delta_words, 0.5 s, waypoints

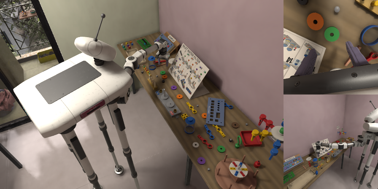R 81 1228 1620, 0 100 1, -89 -1 47, 67. Base. Camera 1334, -7 70 71, 100 10 0

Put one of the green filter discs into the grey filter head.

R left 7 down 89 near 3 tipaway 0 B500500500
